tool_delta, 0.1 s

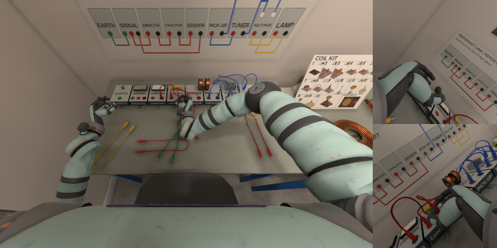R -40 478 435, -69 11 71, 72 2 69, 0, tips 15 30 89, 16 47 90, 6 38 53. L -290 378 329, 65 0 76, 76 0 -65, 11, tips 15 -23 90, 14 -57 91, 5 -37 62. Base. Head 0 55. Camera 577, 0 87 50, 100 0 0

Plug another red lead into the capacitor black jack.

R487512514503501498500t503518489i504482486m500500500 L500500500500500500501t500500500i499499500m500500499 B500500500 E500499
